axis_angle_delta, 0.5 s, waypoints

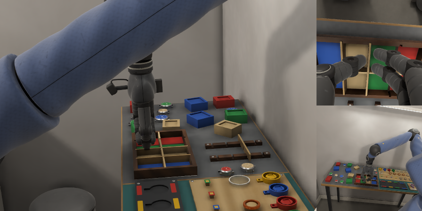R 573 -78 52, 3 1 -100, 57 82 2, 10, tips 0 -17 176, 15 16 178, -15 15 179. Base. Camera -156 -1076 550, 58 75 -32, 78 -62 -5

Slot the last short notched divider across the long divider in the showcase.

position: 7.2 -7.0 2.1; rotation: -0.09 -0.04 1.00 36.4; gripper: 1.2; thumb: 0.0 -0.1 0.0; index: 0.0 0.0 0.1; middle: 0.0 0.2 -0.1
base: 0.0 0.0 0.0
